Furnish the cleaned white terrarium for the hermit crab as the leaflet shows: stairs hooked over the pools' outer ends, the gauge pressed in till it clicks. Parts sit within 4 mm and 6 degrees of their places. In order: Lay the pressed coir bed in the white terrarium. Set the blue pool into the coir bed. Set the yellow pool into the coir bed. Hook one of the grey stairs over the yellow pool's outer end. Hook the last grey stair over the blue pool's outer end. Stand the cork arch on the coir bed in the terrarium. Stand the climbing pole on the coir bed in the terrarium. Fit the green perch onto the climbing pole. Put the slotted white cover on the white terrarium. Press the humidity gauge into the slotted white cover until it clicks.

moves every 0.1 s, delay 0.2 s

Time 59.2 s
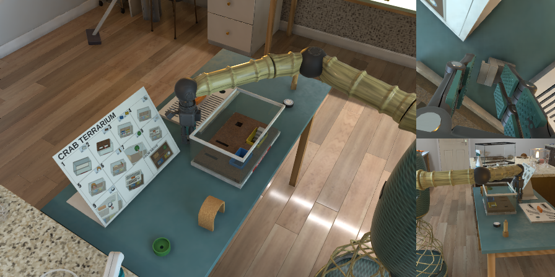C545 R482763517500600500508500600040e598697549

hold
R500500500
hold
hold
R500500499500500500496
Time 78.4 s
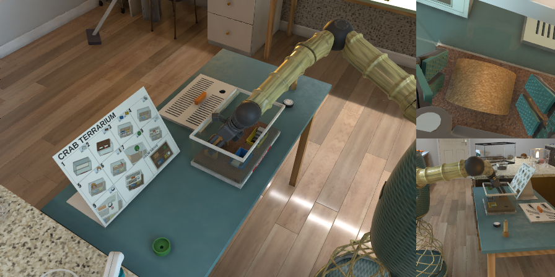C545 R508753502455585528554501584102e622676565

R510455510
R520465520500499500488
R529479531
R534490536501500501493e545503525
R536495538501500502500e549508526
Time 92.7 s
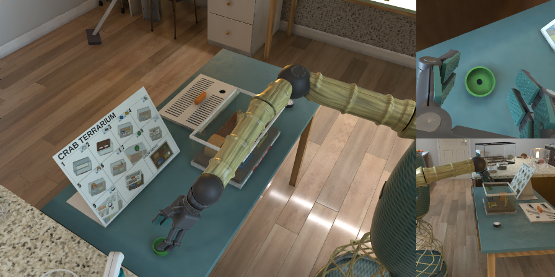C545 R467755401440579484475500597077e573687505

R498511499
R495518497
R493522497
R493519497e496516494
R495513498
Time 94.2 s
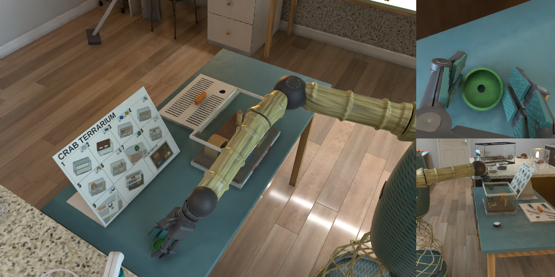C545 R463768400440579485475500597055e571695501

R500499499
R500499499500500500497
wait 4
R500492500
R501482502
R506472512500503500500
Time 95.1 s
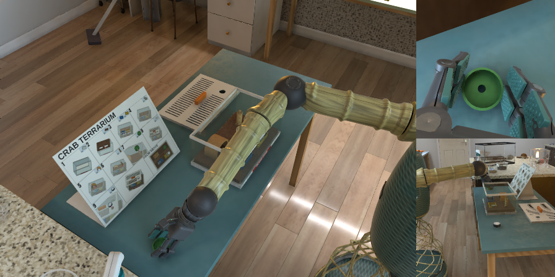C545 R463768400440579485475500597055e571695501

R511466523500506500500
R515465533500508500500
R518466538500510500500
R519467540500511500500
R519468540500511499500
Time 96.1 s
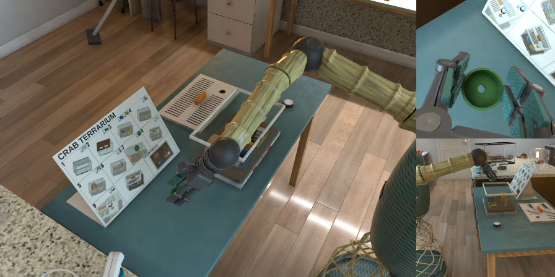C545 R478736431438578502503500600055e587671525

R522481546500512499500
R523484547501512499500
R523487548501512499500
R523490549500512500500
R524493550500511500500
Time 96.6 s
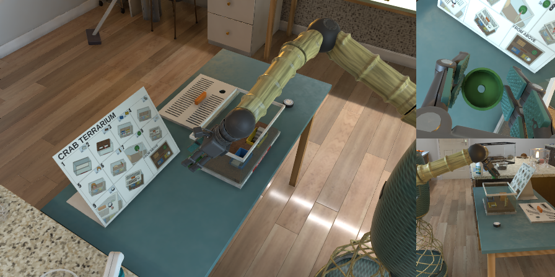C545 R491724456440579515525500597055e601662541

R524498550500511499500e529499527
R524501549500511499500e529501526
R523503550501510499500e530502526
R524505550501508500500e532504526
R524508549500506500500e535507527
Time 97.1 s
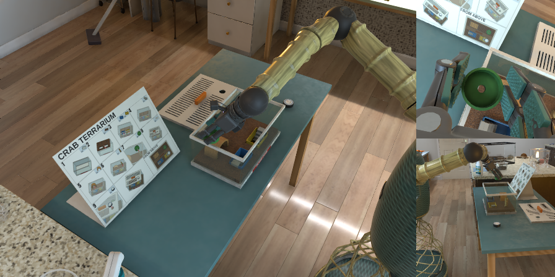C545 R504722483444579527544501590055e618660556

R523509548500504499500e536509527
R523509548
R523511547
R523511547
R523510547
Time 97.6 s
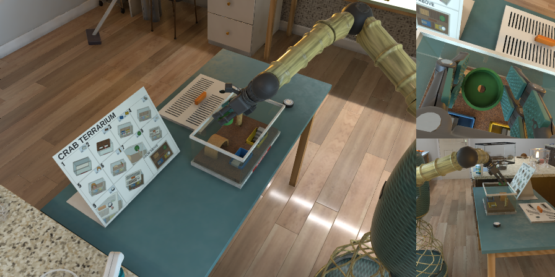C545 R517725510447579532552500585055e638664570

R523511546e542517521
R520511542
R513513528
R506513512
R501509502
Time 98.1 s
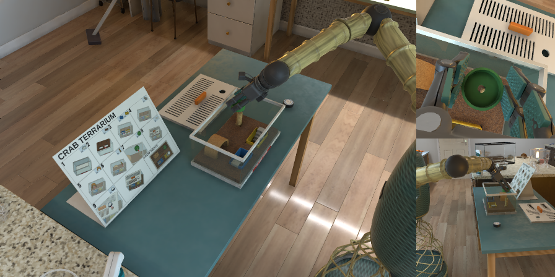C545 R530732536448579532553500585055e661672582

hold
hold
hold
R501504499500501500500
R502509499500501501500
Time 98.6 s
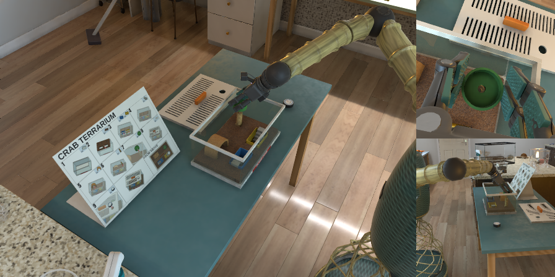C545 R531736539448579533553500585055e664674583

R501510499
R500509500
R500509499
R500509499
R500506500
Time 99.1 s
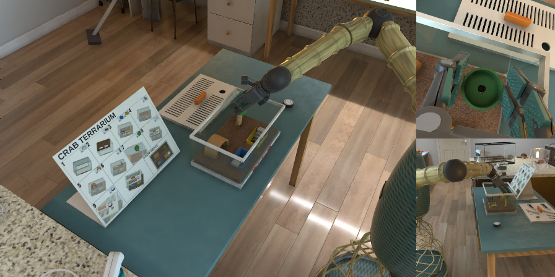C545 R532740539447578533553500585055e663675584

hold
hold
R500500499500500500515
hold
hold
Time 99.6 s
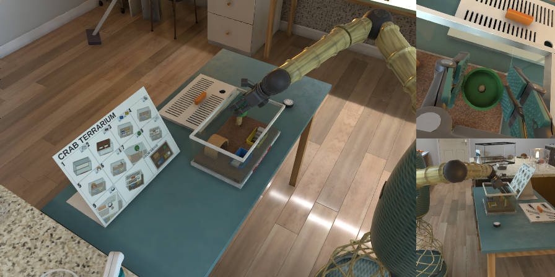C545 R532742539447578533553500585055e663676584

hold
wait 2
R502492499
R504483498500500500503
R502469500500500500503
R497459505500500500508
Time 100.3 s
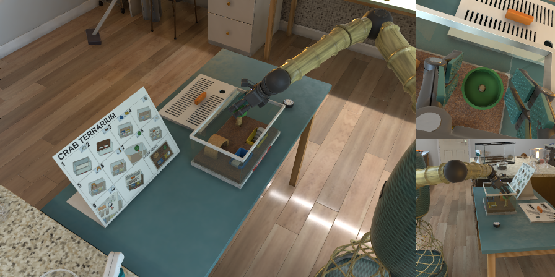C545 R532741539447578533553500585070e663676584

R488458514e503487497
R480464523500500499513e498491497
R472482531e492497497
R468499535500500500506e487504498
R469516535e485511499
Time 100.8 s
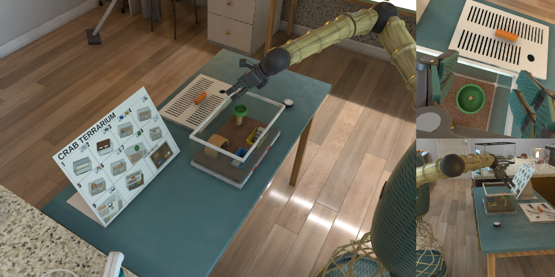C545 R528722545448579533553500585087e665669582

R471526533500500500505e485515500
R472532532
R471532531501500501504
R472533531
R473534531
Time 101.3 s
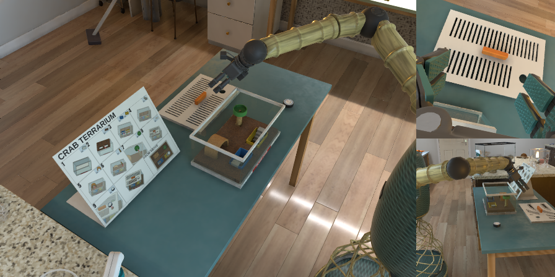C545 R512730564449580532553501585098e656674581

R474534529
R477532526
R484527516
R491520507501500500500
R496510501
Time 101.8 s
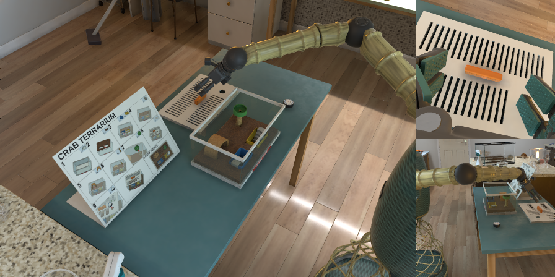C545 R497748580448579532553500585103e645683579

hold
hold
hold
R498505501
R495510502
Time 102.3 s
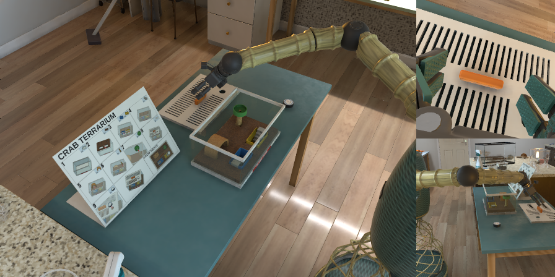C545 R495753582448579533553500585103e643686579

R493517504e494513499
R492521505
R493519504
R494513502
R496509501
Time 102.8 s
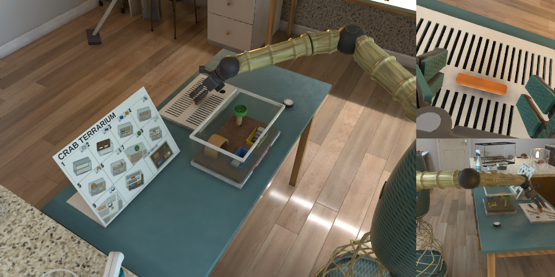C545 R492760584449579533553500585103e640691578

R498508501
hold
hold
hold
R500499500500500500468
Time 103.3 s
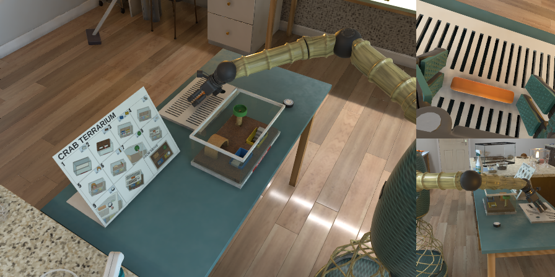C545 R490766585448579533553500585103e637693577

R500500500
hold
hold
hold
hold
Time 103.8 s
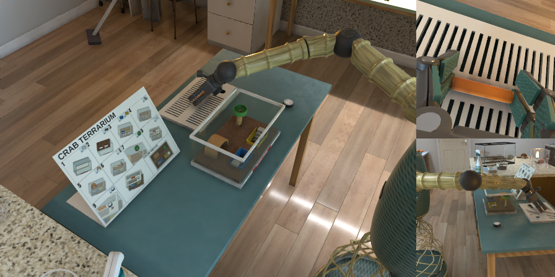C545 R490765585448579533553500585080e637693577

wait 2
R500492499
R500481499
R501466497
R503455494
R503448493
R504447492
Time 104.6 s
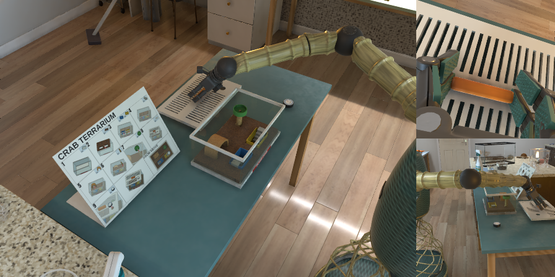C545 R490758585448579533553500585080e638690577

R505447489
R506447487e508480499
R509450481
R513456475
R518464466
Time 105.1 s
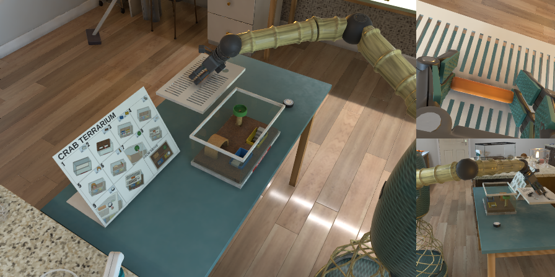C545 R493730580448579533553500585080e642677577

R522474460
R524486456
R524495453
R524500452
R525502452e505496500
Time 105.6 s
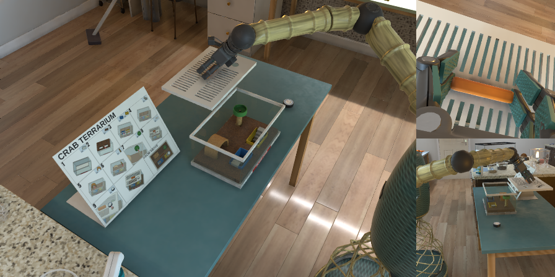C545 R503713561448579533554500584080e649666576

R526502452
R525504453
R525504452
R525504452
R524504454
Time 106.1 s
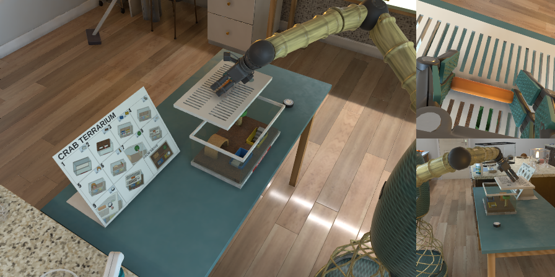C545 R516714535448579533553500584080e651662576

R522507458e492497496
R515511471e492502498
R507513487
R502509496
R500503498
